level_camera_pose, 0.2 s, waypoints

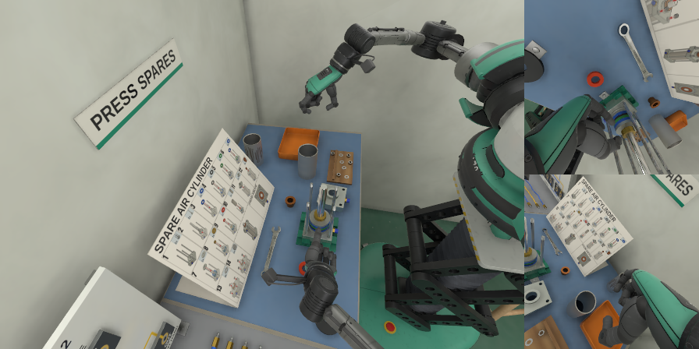R 131 469 670, 1 100 0, -98 1 -17, 29, tips 16 16 107, 16 78 108, 7 44 74, -10 40 66, -22 39 60. L 88 621 324, 26 6 97, 2 -100 5, 11, tips 15 -28 124, 15 -65 126, 6 -43 74, -10 -40 66, -21 -39 59. Base. Camera 729, -7 74 67, 100 10 0
R533617418501600500402501483029t500500500i500500500m500500500r500500500l500500500 L522655331526506597502400505011t500500500i500500500m500500500r500500500l500500500 B500500500

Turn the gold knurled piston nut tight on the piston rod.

R533617417500600500401500483030i500499500r500500499 L522648331526505597502400504011r500500499
